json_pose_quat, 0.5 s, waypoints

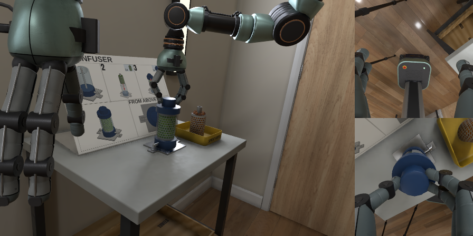R 461 -435 157, 0 0 -100, -96 -26 0, 34, tips 0 -27 145, 12 24 146, -12 26 146. L 623 30 187, 0 0 -100, 0 -100 0, 126, tips 0 75 145, 12 -74 147, -12 -74 147. Base. Camera 534 277 297, -14 -95 -27, -99 12 9
{"right": {"position": [0.461, -0.435, 0.157], "rotation": [0.001, -0.795, 0.606, 0.000], "gripper": 0.034, "thumb": [0.000, -0.027, 0.145], "index": [0.012, 0.024, 0.146], "middle": [-0.012, 0.026, 0.146]}, "left": {"position": [0.623, 0.030, 0.187], "rotation": [0.001, -1.000, 0.000, 0.002], "gripper": 0.126, "thumb": [0.000, 0.075, 0.145], "index": [0.012, -0.074, 0.147], "middle": [-0.012, -0.074, 0.147]}, "base": [0.000, 0.000, 0.000]}

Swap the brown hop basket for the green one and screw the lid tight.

{"right": {"position": [0.460, -0.435, 0.157], "rotation": [0.001, -0.766, 0.642, 0.001], "gripper": 0.021, "thumb": [0.000, -0.023, 0.144], "index": [0.012, 0.022, 0.145], "middle": [-0.012, 0.023, 0.146]}, "left": {"position": [0.622, 0.030, 0.188], "rotation": [0.001, -1.000, 0.000, 0.001]}}
